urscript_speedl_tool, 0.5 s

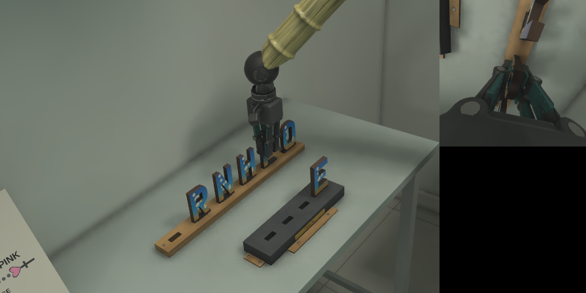R 37 768 1181, 0 100 0, -73 0 68, 17. Camera 1704, -7 54 84, 99 12 0

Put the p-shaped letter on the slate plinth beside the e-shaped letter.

speedl(in_tool([0.001, 0.000, -0.038, 0.00, 0.00, 0.00]), a=5)
rq_move(254)
